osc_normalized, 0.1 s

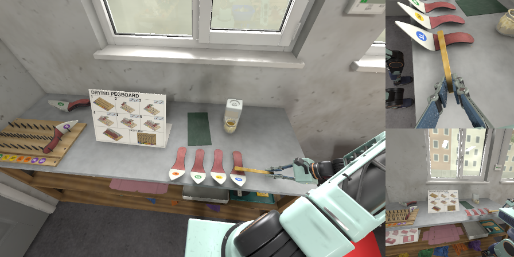R 379 -200 34, 26 60 -76, 96 -4 29, 13. Base. Head 6 49. Camera -2 142 757, 66 7 -75, 10 -99 0

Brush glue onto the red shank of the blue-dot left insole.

[-0.011, 0.002, 0.001, 0.002, 0.028, 0.000, 0.87, 0.000, 0.000, 0.000, 0.000, 0.000]
